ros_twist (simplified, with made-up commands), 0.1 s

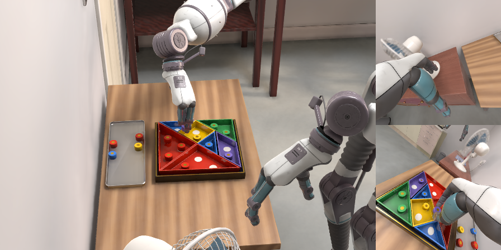R 577 -242 75, 2 3 -100, 23 97 4, 7, tips 21 38 154, 23 77 156, 9 54 83. L 591 317 247, 0 0 -100, -100 0 0, 119, tips 21 13 152, 30 -130 154, 6 -130 154. Base. Camera 1117 1041 1132, -31 -73 -61, -91 40 -1

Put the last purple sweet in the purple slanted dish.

right_twist: {linear: {x: -0.179, y: 0.181, z: -0.001}, angular: {x: -0.04, y: -0.07, z: 0.56}}
right_gripper: {position: 0.000}
right_thumb: {thumb_x: 0.000, thumb_y: 0.000, thumb_z: 0.000}
right_index: {index_x: 0.000, index_y: 0.000, index_z: 0.000}
right_middle: {middle_x: 0.000, middle_y: 0.000, middle_z: 0.000}
left_twist: {linear: {x: 0.000, y: 0.000, z: 0.000}, angular: {x: 0.00, y: 0.00, z: 0.00}}
left_gripper: {position: 0.119}
left_thumb: {thumb_x: 0.000, thumb_y: 0.000, thumb_z: 0.000}
left_index: {index_x: 0.000, index_y: 0.000, index_z: 0.000}
left_middle: {middle_x: 0.000, middle_y: 0.000, middle_z: 0.000}
cmd_vel: {linear: {x: 0.000, y: 0.000}, angular: {z: 0.00}}
